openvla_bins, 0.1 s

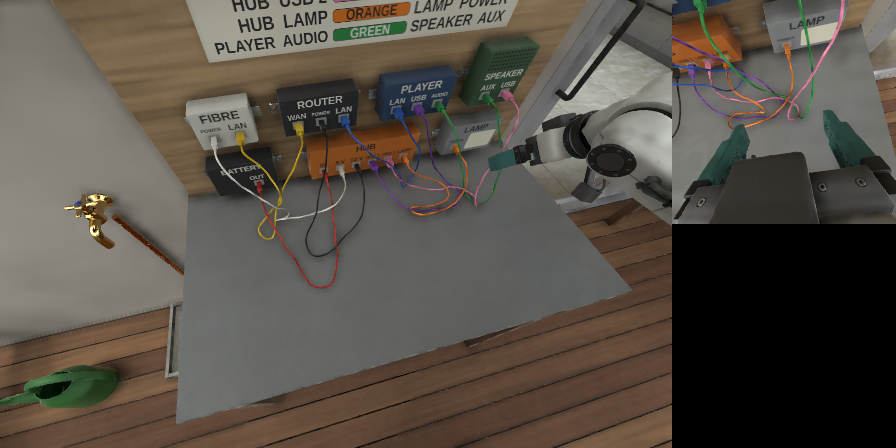R 371 -134 552, -14 1 99, 97 -21 13, 94. Base. Head -14 57. Camera 602, 0 -54 -84

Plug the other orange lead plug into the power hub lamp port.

done
